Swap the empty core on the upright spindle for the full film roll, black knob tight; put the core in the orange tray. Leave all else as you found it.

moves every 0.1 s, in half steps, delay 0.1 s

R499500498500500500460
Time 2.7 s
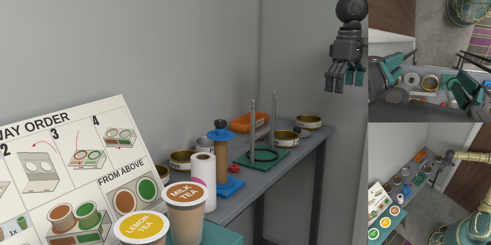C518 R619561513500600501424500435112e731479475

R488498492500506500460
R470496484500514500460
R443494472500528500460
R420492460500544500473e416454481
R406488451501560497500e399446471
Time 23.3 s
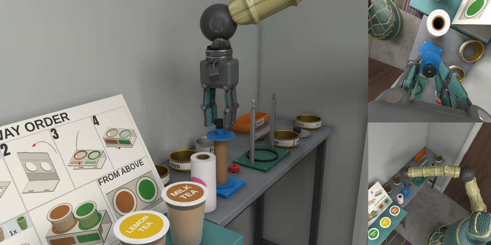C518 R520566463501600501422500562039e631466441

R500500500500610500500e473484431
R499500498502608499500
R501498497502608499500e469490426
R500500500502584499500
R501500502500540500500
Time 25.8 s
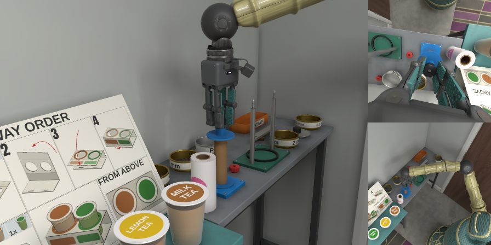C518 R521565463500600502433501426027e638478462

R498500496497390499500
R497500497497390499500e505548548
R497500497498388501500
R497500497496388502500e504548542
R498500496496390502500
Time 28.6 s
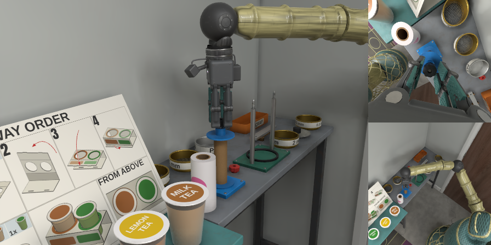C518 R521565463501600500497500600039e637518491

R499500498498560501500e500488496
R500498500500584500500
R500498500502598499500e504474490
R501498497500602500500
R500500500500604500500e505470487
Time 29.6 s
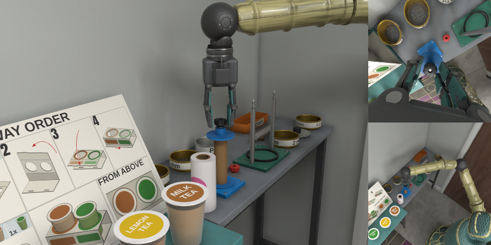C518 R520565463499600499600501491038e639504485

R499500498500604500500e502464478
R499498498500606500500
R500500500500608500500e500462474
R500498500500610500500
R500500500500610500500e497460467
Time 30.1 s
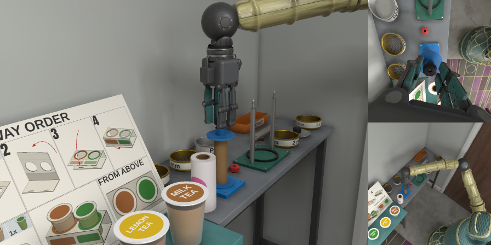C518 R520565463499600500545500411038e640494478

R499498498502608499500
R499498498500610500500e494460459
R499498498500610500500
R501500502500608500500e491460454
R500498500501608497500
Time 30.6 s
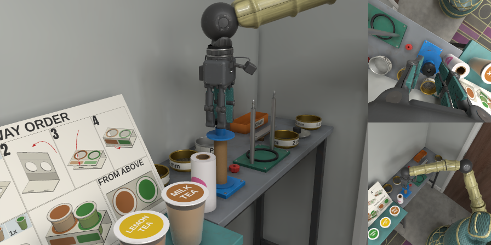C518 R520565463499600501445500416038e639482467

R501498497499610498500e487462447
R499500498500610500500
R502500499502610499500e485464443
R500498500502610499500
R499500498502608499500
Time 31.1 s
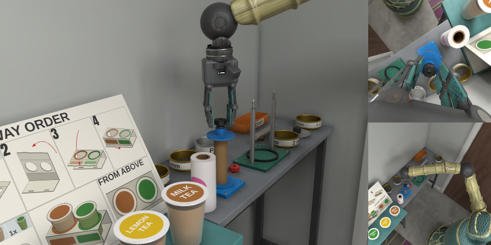C518 R520565463500600501400500505038e635472452

R499500498500608500500e479472433
R500498500500610500500
R501500502502610499500e476480432
R501498497502608499500
R501500497500608500500
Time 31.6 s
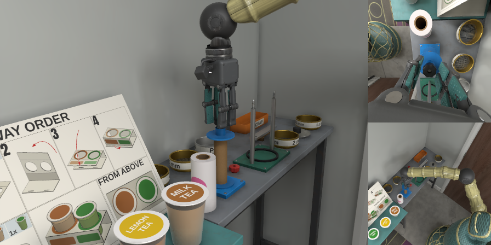C518 R520565463501600500454500589038e629464434

R500498500500610500500e470492428
R500500500501584497500
R500500500501540497500
hold
hold
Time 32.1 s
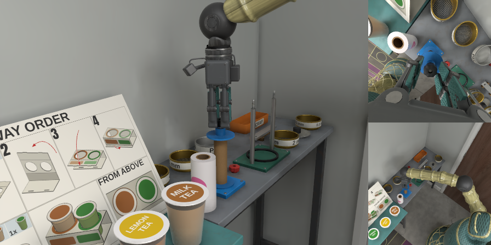C518 R520565463501600500523500597038e622462418

hold
hold
R500500500501496502485
R500500500501488502500
R500500500500464500500
R498500496497438499500e520504548
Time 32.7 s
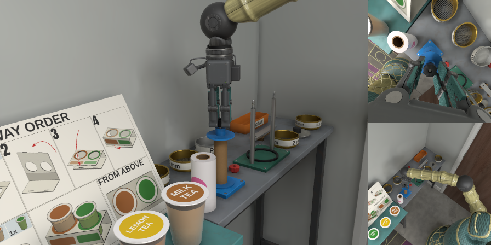C518 R521565463500600500518500598028e623462418

R498500496498414501500
R499500498498398501500e530512572
R499500498498390501500
R499500498498388501500e531520578
R498500496498390501500
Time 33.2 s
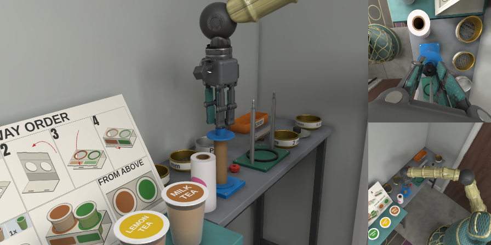C518 R521565463501600501441500581028e629464434

R498500496496390502500e526530578
R498500496498390501500
R498500496497390499500e520538574
R498500496497390499500
R499500498496390500500
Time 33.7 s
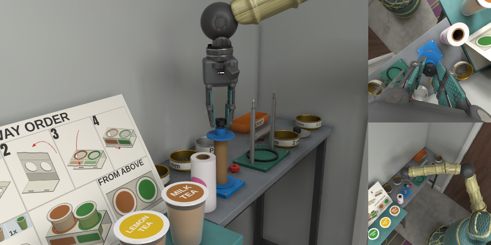C518 R521565463500600502401501490028e635472453

R498500496497390499500e515544561
R498500496498390501500
R498500496498390501500e510546554
R498500496498390501500
R498500496497390499500e507548547
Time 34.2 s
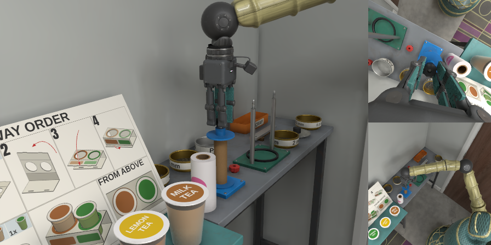C518 R521565463500600502459501409028e639482468

R498500496497390499500
R498500496496390500500e504548540
R498500496496390502500
R498500496496390502500e500548537
R498500496498390501500
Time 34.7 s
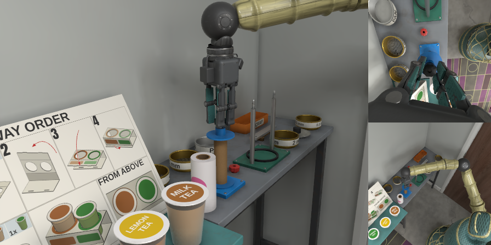C518 R521565463499600501558501419028e640494479

R498500496497394499500e499544529
R498500496497394499500
R498500496497394499500e494542522
R498500496498396501500
R498500496498396501500e492538518
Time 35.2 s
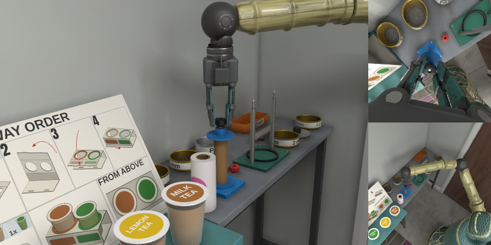C518 R521565463500600500600500507028e639505486

R498500496497394499500
R498500496497396499500e493536514
R498500496498396501500
R499500498498396501500e495532513
R499498498500396500500
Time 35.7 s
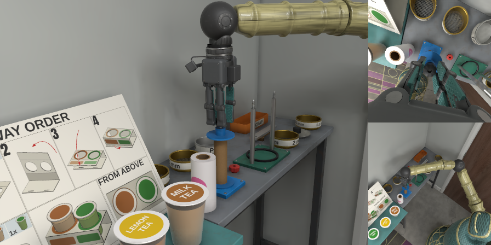C518 R521565463501600499549500587028e638514490

R499498498500418500500e494522507
R499494498500460500500
R499492498
hold
hold
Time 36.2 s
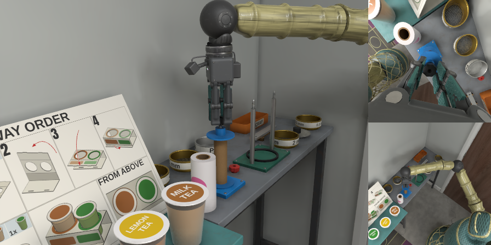C518 R521563463501600500494500600028e637518491

hold
R499478498500504500500
R498458501500512500500
R499450513500536500500e502474490
R499460529500560500500e505476491
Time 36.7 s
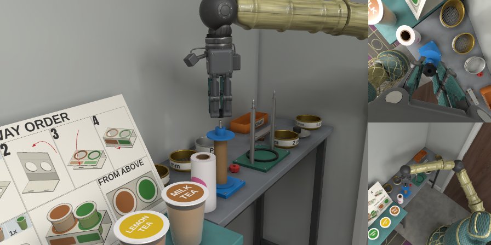C518 R520557463501600500502500600028e637515490

R497490545500578500500e509484496
R498516553502592499500e509492501
R498534553502600499500e510496504
R499540548500602500500e510496504
R498542542501604502500e508498503
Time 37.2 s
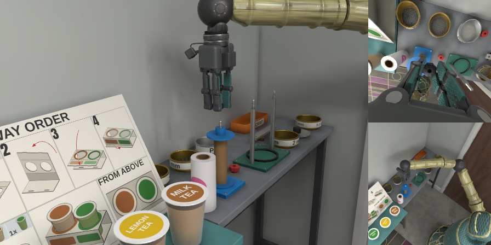C518 R520559476501600499575500567028e639512489

R496542538503604501500e507498501
R498544536502604499500e502496499
R499544533500604500500e502494499
R500546530500604500500e501494497
R500546530502604499500e498496496
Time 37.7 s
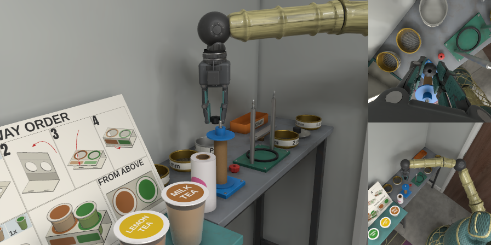C518 R519571486500600499597500474028e640511490

R499548529502606499500e497498497
R498552527500604500500e495500498
R498558527500604500500e492502497
R497564525502602499500e490504496
R500570520502594499500e488506496
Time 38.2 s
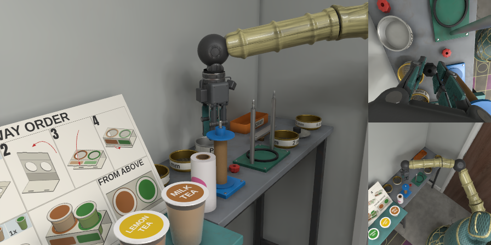C518 R519586494499600500531500405028e639511489

R501572513500580500500e488508498
R500568506500546500500e490516502
R500562500e492522506
R499548498e493520505
R499534498501500502500e498514505
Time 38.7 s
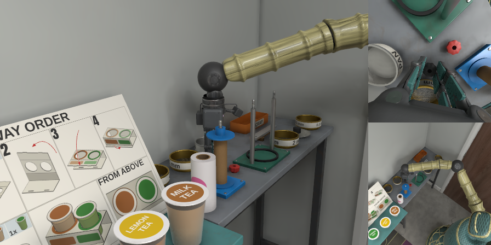C518 R519605497500600500484500401028e635515489

R500516500e500508504
R502504499
hold
hold
R500500500
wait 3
R500500500500500500517
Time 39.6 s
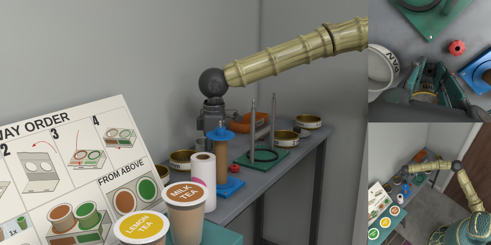C518 R519608497499600500484500401028e635516490

hold
hold
hold
R499492498
R499474498
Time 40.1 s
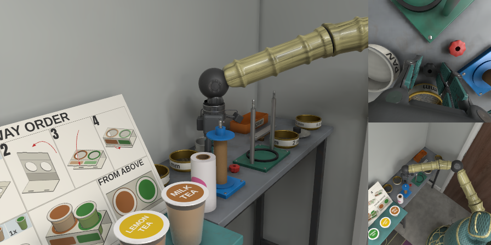C518 R519608497499600500484500401045e635516490

R499452498
R501424497e509468490
R501404491e512462486
R500394480e509454481
R501396465e508450477
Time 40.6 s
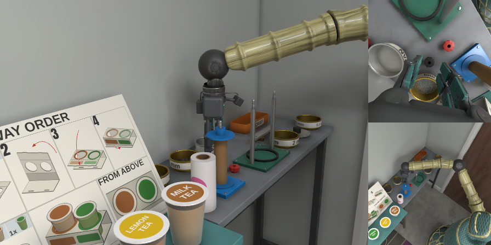C518 R519592496499600500484500401045e638509487

R500398452e508448473
R501402439e507448471
R502410428e507450469
R503424419e504454468
R503446414499500498500e500460470
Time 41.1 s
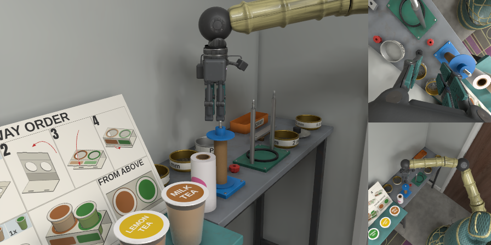C518 R519565482499600501484500401045e640495480

R503474419e499470477
R502508436e495488489
R502538458
R501550482
R500548496
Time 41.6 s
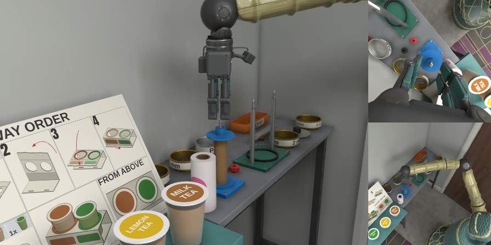C518 R520561463499600501484501401045e640489475

R499538498
R499526498
R500512500e500508506
Re502506506
hold
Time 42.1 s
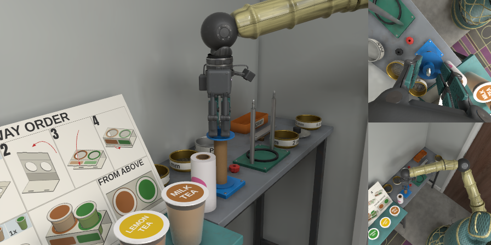C518 R520570463499600500484500401045e639491476

hold
R499500498500500500474
hold
hold
hold
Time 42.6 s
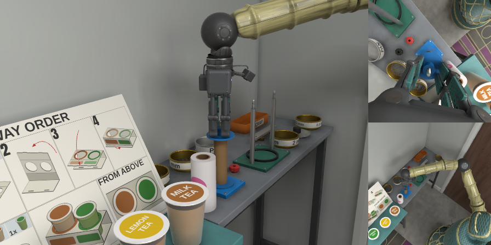C518 R520570463499600500484500401029e639492476

hold
hold
R501490497500500500496
R501470497
R499442498
R498416496e508476484
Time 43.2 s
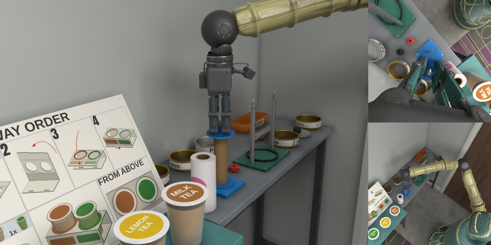C518 R520568463499600500484500401023e639490476

R501408502e509478485
R505426517e511482491
R511454541e517492504
R519488572e523510523
R529514596e530522535
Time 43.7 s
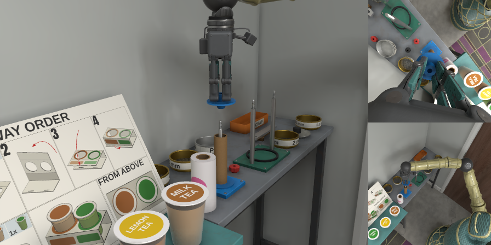C518 R521548467499600500484500401023e642485473

R532534608e530532542
R533546610e528536542
R531556606e525538539
R530558602e522540538
R530562602e522542536
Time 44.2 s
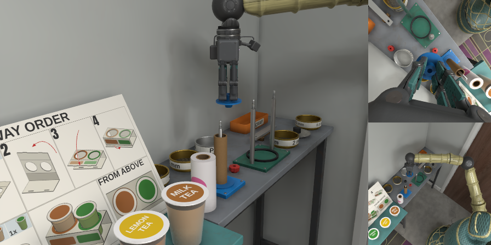C518 R530558495499600500484500401023e650494484

R529566601e518542534
R530570598e516546532
R529572594e513548531
R527578591e510550530
R522580580e504548526
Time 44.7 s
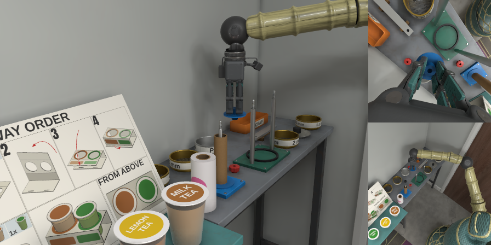C518 R538576523499600500484500401023e655507494

R517576556e502542521
R509568531e501538517
R503564512
R501556502
R501544497
